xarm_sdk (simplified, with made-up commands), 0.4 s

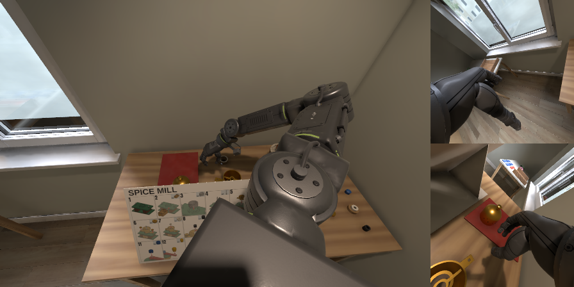R 345 -450 1000, 0 0 -100, 79 61 -1, 31, tips 13 18 104, 20 61 105, 5 61 105, -8 34 56, -18 33 50. L 463 225 1387, 0 0 -100, -100 0 0, 81, tips 13 10 103, 18 -89 104, 3 -90 105, -11 -90 102, -24 -88 86. Base. Head -59 46. Camera 94 -71 1584, 36 -60 -72, -85 -52 0
right.set_servo_cartesian([345.2, -450.3, 999.9, -179.7, 0.1, 127.8])
right.set_gripper_position(326)
right.move_thumb(12.8, 17.7, 104.4)
right.move_index(19.8, 61.2, 105.3)
right.move_middle(5.4, 61.3, 104.9)
right.move_ring(-8.5, 34.0, 55.7)
right.move_little(-17.9, 32.6, 50.3)
left.set_servo_cartesian([463.2, 225.1, 1387.4, 179.9, 0.1, -89.9])
left.set_gripper_position(850)
left.move_thumb(12.7, 10.4, 103.3)
left.move_index(17.8, -89.1, 104.2)
left.move_middle(3.3, -89.6, 105.2)
left.move_ring(-10.6, -90.1, 102.1)
left.move_little(-23.7, -87.9, 85.7)
base.move(0.0, 0.0, 0.0)
head.move(-58.6, 45.6)

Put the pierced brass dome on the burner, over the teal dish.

right.set_servo_cartesian([418.9, -359.5, 990.1, -180.1, 0.1, 139.2])
right.set_gripper_position(322)
right.move_thumb(12.7, 18.0, 104.8)
right.move_index(19.7, 60.4, 105.4)
right.move_middle(5.3, 60.9, 105.0)
right.move_ring(-8.6, 33.8, 55.0)
right.move_little(-17.4, 32.6, 50.2)
left.set_servo_cartesian([463.4, 225.2, 1387.5, 179.9, 0.0, -90.0])
base.move(0.1, 0.1, 0.0)
